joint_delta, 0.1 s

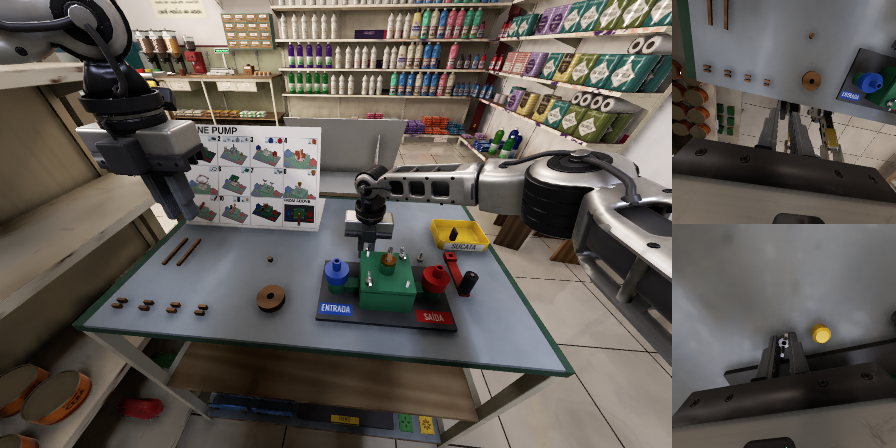R joints 91 17 -110 65 -80 72 55, 543 -103 22, 0 0 -100, -15 -99 0, 13. L joints 130 47 -112 104 -63 92 45, 412 211 262, 1 0 -100, -13 -99 0, 16. Torso joints 365. Base. Head -3 38. Camera 126 -4 451, 79 -4 -62, -5 -100 0

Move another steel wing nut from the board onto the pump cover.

R507503502506502505502487 B500500500 E500499
